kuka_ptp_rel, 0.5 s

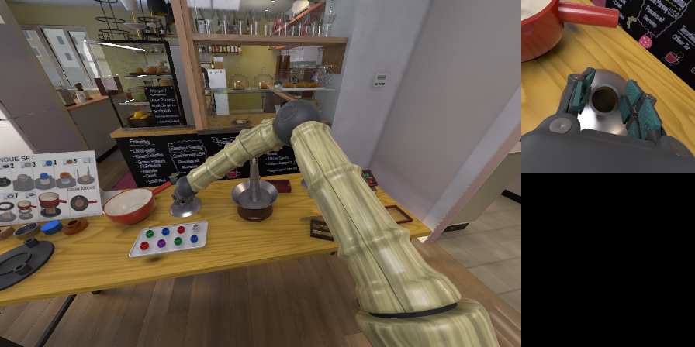R joints 115 -2 47 88 58 29 90, 869 258 877, 62 36 -70, 51 -86 1, 52. Torso joints 574. Base. Camera 139 -15 1444, 83 -14 -53, -17 -99 0

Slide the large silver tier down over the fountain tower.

PTP_REL {A1 7.10, A2 1.61, A3 0.21, A4 3.02, A5 8.58, A6 0.29, A7 -3.64}
GRIP(42.4)
